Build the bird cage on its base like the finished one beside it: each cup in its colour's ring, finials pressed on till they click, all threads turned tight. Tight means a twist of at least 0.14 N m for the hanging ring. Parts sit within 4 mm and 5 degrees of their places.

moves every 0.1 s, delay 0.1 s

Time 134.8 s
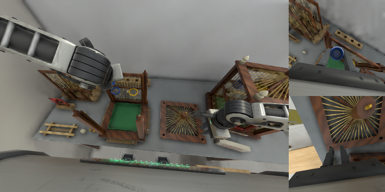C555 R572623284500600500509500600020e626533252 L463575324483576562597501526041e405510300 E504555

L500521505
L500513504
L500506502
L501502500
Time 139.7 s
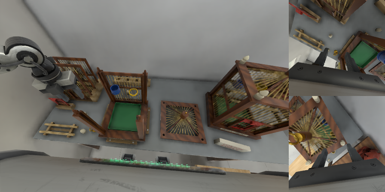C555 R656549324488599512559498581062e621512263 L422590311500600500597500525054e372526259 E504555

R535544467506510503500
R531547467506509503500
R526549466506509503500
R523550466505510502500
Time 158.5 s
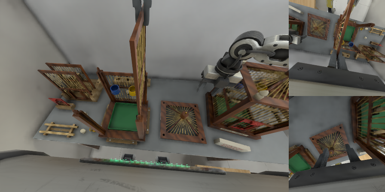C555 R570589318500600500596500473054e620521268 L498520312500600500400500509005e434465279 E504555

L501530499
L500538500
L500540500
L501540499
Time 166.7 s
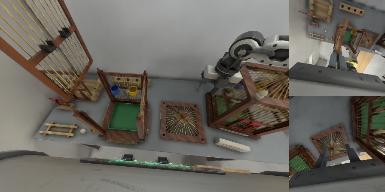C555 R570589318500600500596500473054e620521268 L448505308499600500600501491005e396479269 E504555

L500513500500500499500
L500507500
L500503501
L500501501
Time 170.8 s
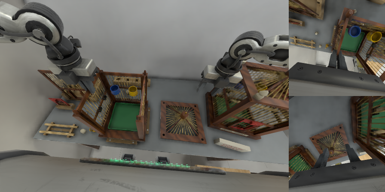C555 R570589318500600500596500473054e620521268 L448574308500600500600500491005e384505277 E504555

L500505500
hold
hold
L500501500499500500519
hold
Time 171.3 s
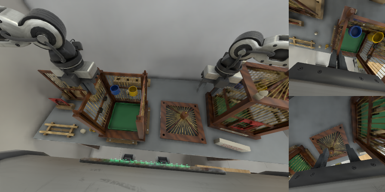C555 R570589318500600500596500473054e620521268 L448576308500600500600500491005e384506278 E504555

hold
hold
L500495500
L499487500
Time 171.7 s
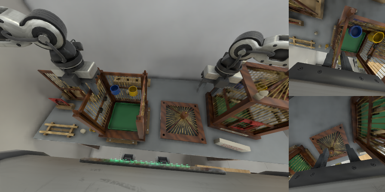C555 R570589318500600500596500473054e620521268 L448576308500600499600500491024e384506278 E504555

L499481500
L500480500
L500484500
L500490501
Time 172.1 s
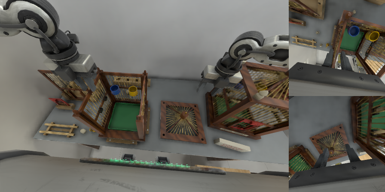C555 R570589318500600500596500473054e620521268 L448568308500600499600500491024e384504276 E504555

hold
hold
L500500500
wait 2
B496500500
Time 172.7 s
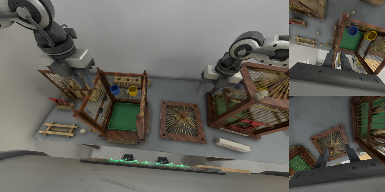C555 R570589318500600500596500473054e620521268 L448567308500600499600500491024e384504276 E504555

B484500500
B468500500
B455500500
B449500500
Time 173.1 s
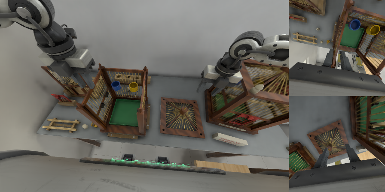C555 R570590318500600500596500473054e620521270 L448567308500600499600500491024e384503278 E504555

B450500500
B459500500
B473500500
hold
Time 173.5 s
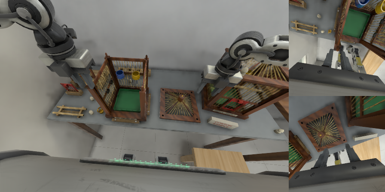C554 R570589318500600500596500473054e620521270 L448567309500600500600500491024e384504279 E504555

L500501502500500500500
hold
hold
hold
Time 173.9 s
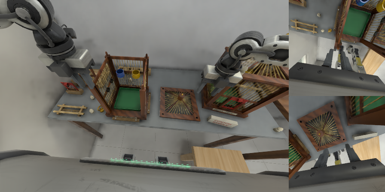C555 R570590318500600500596500473054e620521267 L448567308500600500600500491024e384504276 E504555

hold
L499498500500499500504
L495488500500496500500
L490479501500492500500
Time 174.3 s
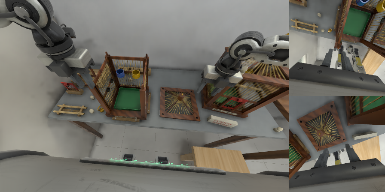C555 R570589318500600500596500473054e620521268 L447565308500600500600500494028e383504275 E504555

L478486502500488500500
L466501503500484500500
L456519504500479500500
L452533504500474500500
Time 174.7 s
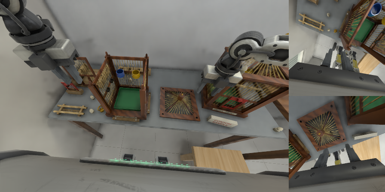C555 R570589318500600500596500473054e620521268 L436563309501600500599499513028e378507269 E504555

L451541504500469500500
L453544504500467501500
L455547503500466501500
L458548503500466501500
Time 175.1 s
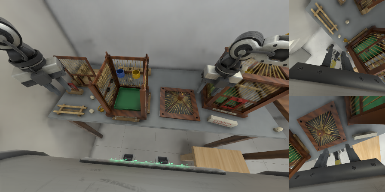C555 R570589318500600500596500473054e620521267 L413583311501600500579499562028e371525252 E504555

L459550504500466500500
L461551504500467500500
L463552503500469501500
L465553503500471501500
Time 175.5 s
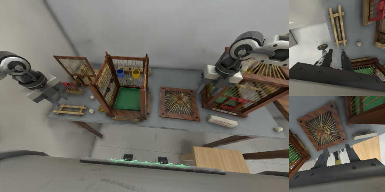C555 R570589318500600500596500473054e620521268 L398603312501600499545500590028e370528249 E504555

Re501500500 L470554503501475501500e502503515
L477554503501479500500
Re501500500 L488546502501487500500e505508521
L496536501e506509517
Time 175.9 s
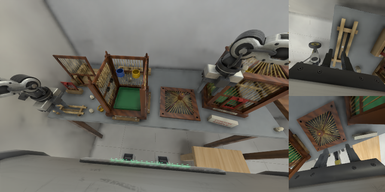C555 R570589318500600500596500473054e620520267 L386625313500600500511500599028e371528255 E504555

L500522500
L500510500500500500500
hold
hold
